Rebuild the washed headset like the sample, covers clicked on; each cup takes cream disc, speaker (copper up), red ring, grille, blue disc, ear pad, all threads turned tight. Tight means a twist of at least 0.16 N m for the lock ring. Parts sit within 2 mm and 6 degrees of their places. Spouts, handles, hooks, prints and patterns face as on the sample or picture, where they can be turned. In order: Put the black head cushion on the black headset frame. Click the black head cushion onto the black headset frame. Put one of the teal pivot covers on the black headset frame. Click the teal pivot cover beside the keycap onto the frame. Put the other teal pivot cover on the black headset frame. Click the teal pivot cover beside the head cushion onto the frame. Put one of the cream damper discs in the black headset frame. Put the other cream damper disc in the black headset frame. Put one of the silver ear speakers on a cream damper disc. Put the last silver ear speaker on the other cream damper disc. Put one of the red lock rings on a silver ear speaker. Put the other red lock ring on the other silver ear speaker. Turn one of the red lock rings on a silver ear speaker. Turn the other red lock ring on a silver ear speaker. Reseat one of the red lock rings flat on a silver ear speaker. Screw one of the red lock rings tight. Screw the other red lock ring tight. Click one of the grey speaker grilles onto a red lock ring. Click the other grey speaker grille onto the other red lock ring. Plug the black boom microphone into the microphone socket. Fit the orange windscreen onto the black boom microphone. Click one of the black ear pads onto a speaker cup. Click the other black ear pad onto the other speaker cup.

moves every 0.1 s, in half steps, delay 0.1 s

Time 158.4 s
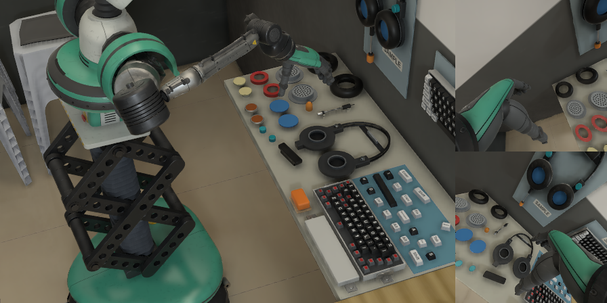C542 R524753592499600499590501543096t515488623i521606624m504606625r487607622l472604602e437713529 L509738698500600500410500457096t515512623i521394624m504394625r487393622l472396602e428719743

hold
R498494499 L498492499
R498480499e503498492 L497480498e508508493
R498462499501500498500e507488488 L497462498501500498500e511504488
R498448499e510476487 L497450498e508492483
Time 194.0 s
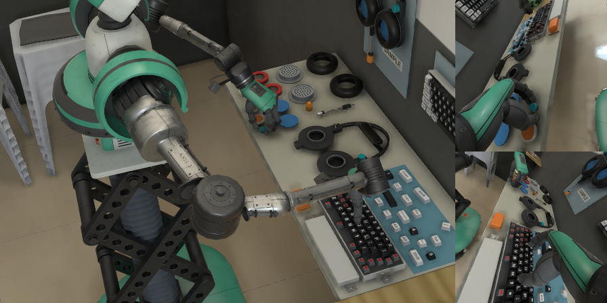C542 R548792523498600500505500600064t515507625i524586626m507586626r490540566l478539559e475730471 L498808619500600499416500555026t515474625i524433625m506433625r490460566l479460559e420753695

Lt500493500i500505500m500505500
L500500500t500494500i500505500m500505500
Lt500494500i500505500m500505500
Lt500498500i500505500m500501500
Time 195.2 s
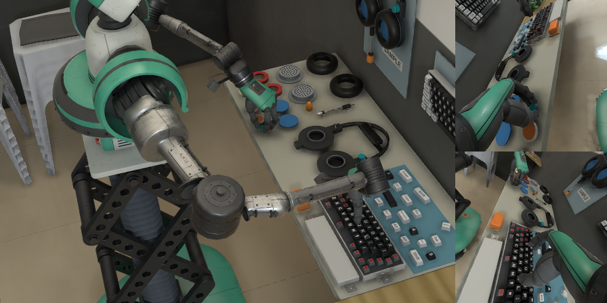C542 R548792523498600500505500600064t515507625i524586626m507586626r490540566l478539559e475730471 L497805619501600499417501555013t515467625i524440626m506439626r490460562l479460556e420753696

L551442496500530500500
L586460492499538502500t500492498r500499498
L613484490499542502500i499503499l500500499
L627498488500542500500t500491498i499504499r499499498
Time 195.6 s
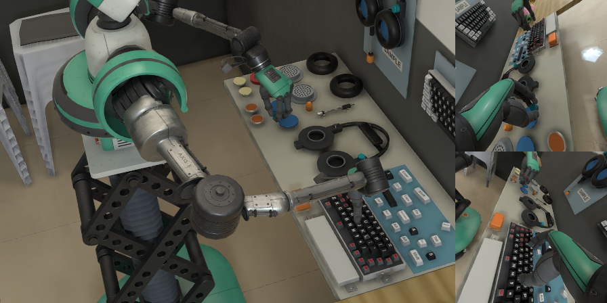C542 R548792523499600500505500600064t515507625i524586626m507586626r490540566l478539559e475730471 L510796618500600499431501572013t515467625i524441626m506439626r491459560l479459554e430749695

L628498489500540500500m500505498l500500499
L624498489500538500500
L618500489501538498500r500499499l500500499
L592512492501534498500
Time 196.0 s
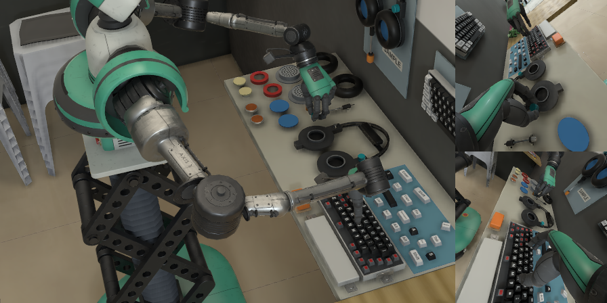C542 R548792523498600500505500600064t515507625i524586626m507586626r490540566l478539559e475730471 L540796615499600499458500591012t515467625i524441626m507439626r490458558l478459553e457747675

L559522495500526497500
L528524499500516497500
L509516502501508498500
hold
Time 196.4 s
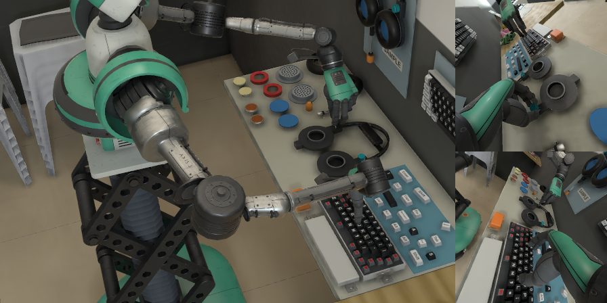C542 R548792523498600500505500600064t515507625i524586626m507586626r490540566l478539559e475730471 L548800614500600499470501595012t515467625i524441626m507439626r490458558l478459553e465745665

L497504500
L499502502
hold
hold
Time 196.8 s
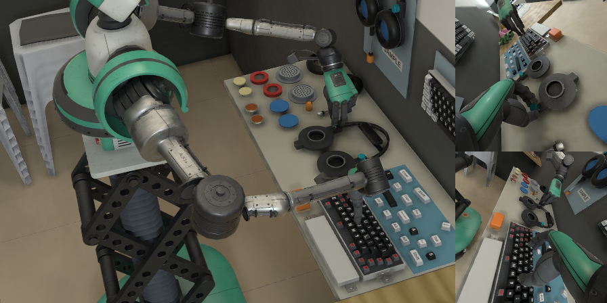C542 R548792523498600500505500600064t515507625i524586626m507586626r490540566l478539559e475730471 L548800614500600500471500596012t515467625i524441626m507439626r490458558l478459553e465745664

hold
L498500499t501491498
L500504497
L500508497498500499500
L501510498
L500508500
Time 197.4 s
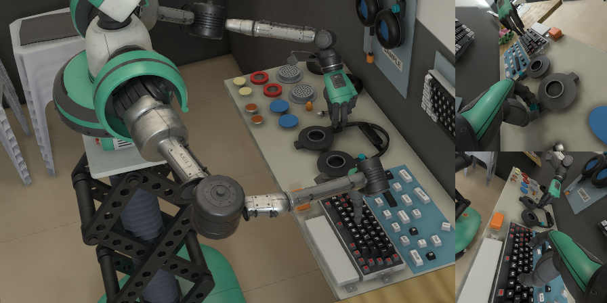C542 R548792523498600500505500600064t515507625i524586626m507586626r490540566l478539559e475730471 L548802614500600499471501596012t515467625i524441626m507439626r490458558l478459553e465745664

L500508500
L499508502
L500510500
L500508500
